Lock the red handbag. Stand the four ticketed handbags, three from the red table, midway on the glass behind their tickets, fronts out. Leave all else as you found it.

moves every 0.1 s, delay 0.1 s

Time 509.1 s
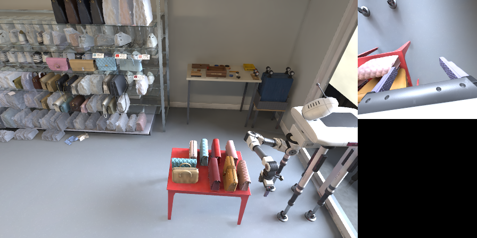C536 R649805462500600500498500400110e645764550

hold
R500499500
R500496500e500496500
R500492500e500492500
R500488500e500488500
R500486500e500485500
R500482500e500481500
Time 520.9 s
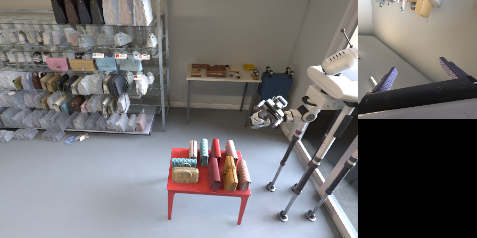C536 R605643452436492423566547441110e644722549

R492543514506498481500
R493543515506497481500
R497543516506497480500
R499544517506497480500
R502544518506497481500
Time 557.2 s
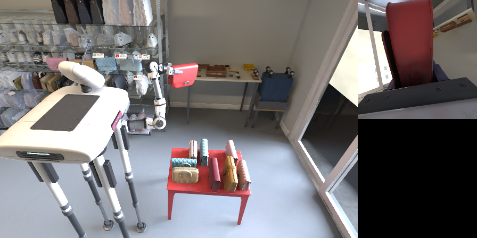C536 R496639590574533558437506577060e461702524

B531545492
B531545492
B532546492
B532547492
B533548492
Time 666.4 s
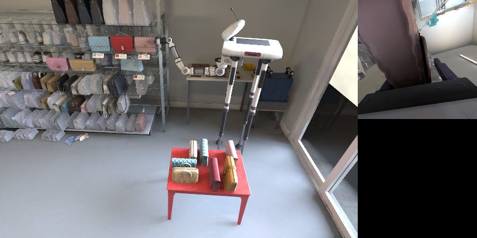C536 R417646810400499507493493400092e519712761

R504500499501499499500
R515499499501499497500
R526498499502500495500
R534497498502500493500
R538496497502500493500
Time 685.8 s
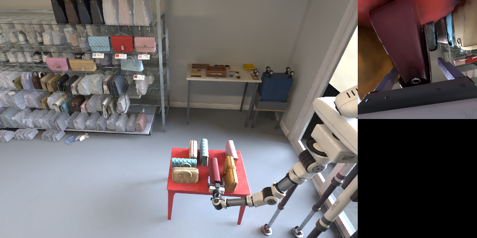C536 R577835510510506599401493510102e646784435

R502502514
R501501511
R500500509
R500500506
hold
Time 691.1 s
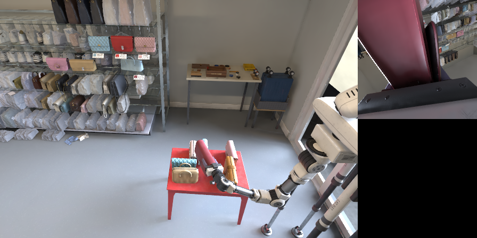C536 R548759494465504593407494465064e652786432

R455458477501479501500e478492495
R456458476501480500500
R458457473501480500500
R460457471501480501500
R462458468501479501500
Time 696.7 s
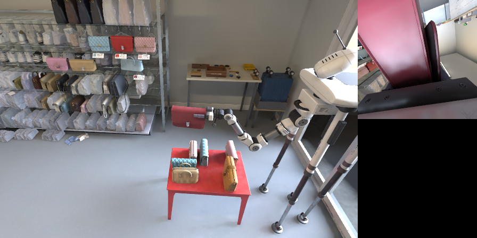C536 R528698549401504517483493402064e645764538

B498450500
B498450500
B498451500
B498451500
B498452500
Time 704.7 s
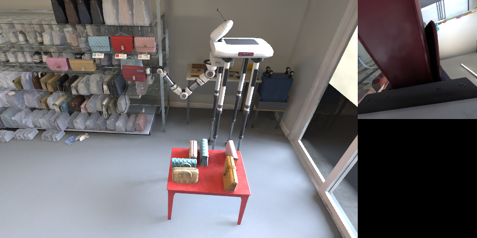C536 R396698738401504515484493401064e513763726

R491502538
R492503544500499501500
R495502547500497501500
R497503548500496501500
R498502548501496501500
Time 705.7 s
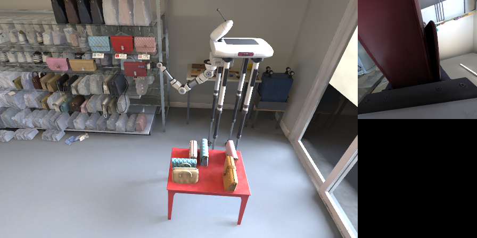C536 R392702779400504508492494401064e512759748

R503499518
R503499517
R503499518
R503499518
R504499518
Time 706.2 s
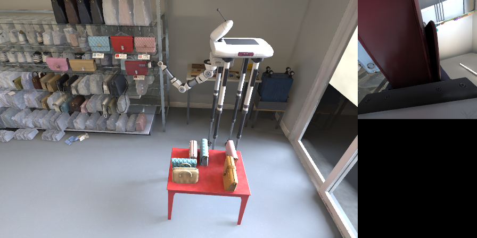C536 R393702788400504507492494400064e513758752

R504499517
R504499517
R505499518
R505499518
R504499518
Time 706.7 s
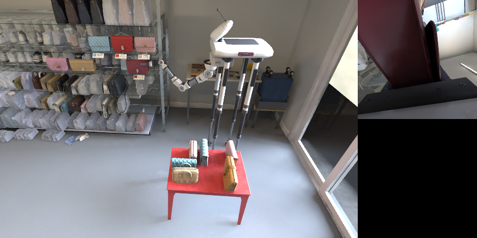C536 R395702797400504507492494400064e513756756

R504499518
R504499518
R505498518
R505499517
R504501515
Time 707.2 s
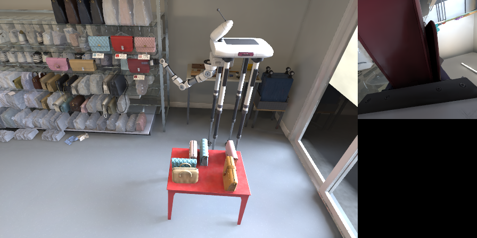C536 R397703806400504507493493401064e514755760

R503503511
R502503506
R501502503
hold
hold
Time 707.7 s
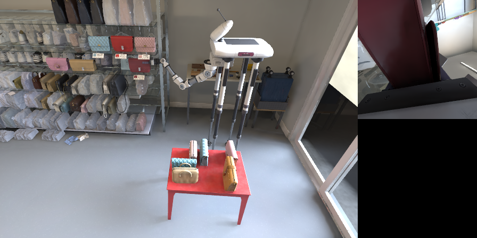C536 R398703809400503506493493400064e515755762

hold
R500502501
R500504501501501500500
R500505501
R500505502
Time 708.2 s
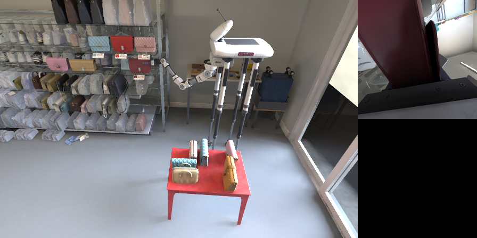C536 R398705810400503506494493400064e515755761

R499507501
R500500500501501500500
hold
hold
hold
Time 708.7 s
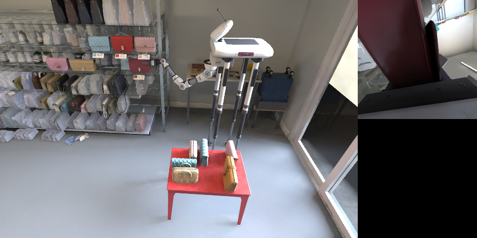C536 R398705810400503506493493400064e515755761

hold
hold
R500501501500500499528
hold
hold
hold
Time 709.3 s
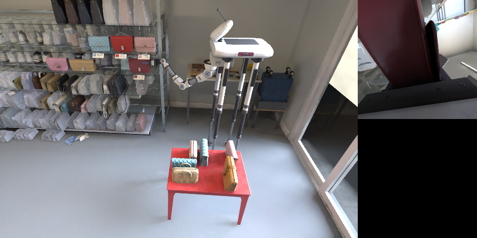C536 R398705810400503506493493400073e515755762

hold
hold
R503499499501500499500
R513499499
R524499499502500499500
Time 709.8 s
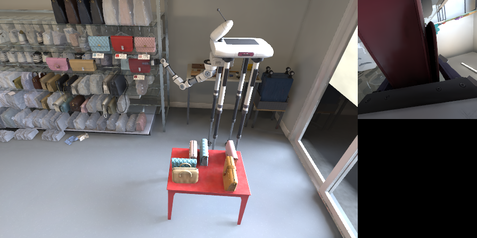C536 R399705810400505507493494400092e516756761

R533499499502500500500
R537499498503500500500
R538499498503500499500
R535498493503500499500
R528498482
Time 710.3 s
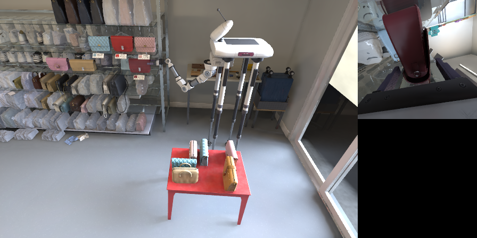C536 R416704809400505507493498400092e524764761

R518499467502501500500
R507499454
R500498448500502499500
R496498446499502498500
R495499445500503497500
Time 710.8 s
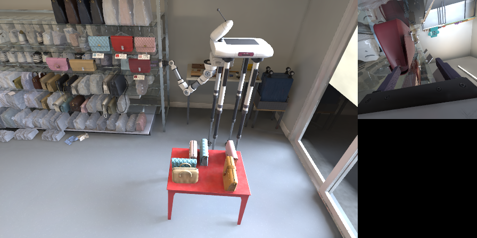C536 R422703789401506510490500400092e527771751

R494500446500503495500
R494501446499503493500
R493501447499504491500
R493502447499504489500
R492502449498504488500
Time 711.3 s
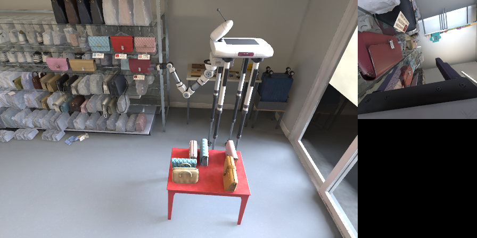C536 R419704762403517515484500401092e521769740

R494502457498504489500
R495501467499503492500
R497500479500501495500
R499501490500501497500
R500500497
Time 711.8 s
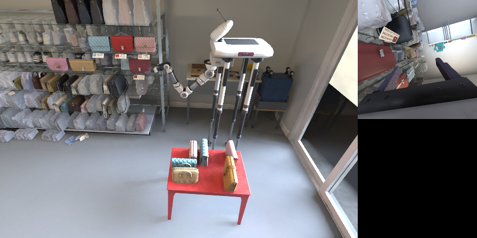C536 R416704745407531519480501402092e514764734

R500500500
hold
hold
hold
hold
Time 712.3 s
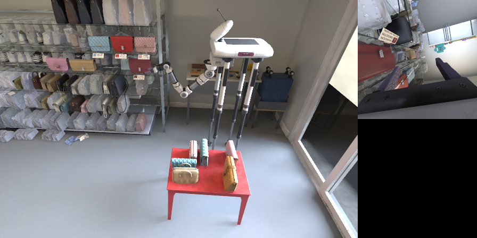C536 R416704744407532520480501402092e514764734

hold
hold
hold
hold
hold
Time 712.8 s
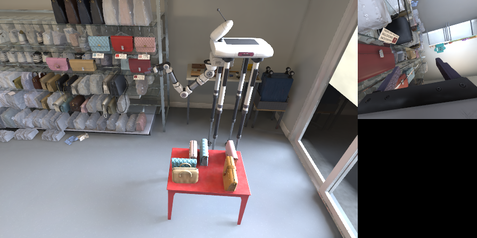C536 R416704745407532520480501402092e514764734

done
